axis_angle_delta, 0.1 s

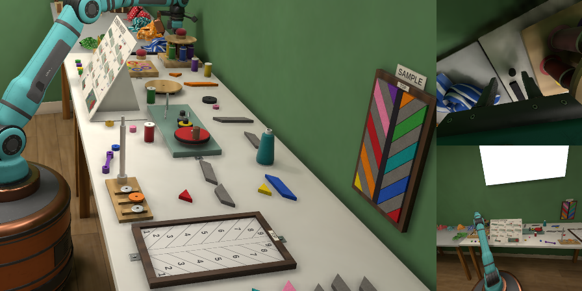R 968 224 48, 0 0 -100, -50 -87 0, 51. Base. Camera -467 -1918 690, 58 71 -41, 79 -60 8

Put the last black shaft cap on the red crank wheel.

position: 0.0 0.1 -1.6
base: 0.0 0.0 0.0
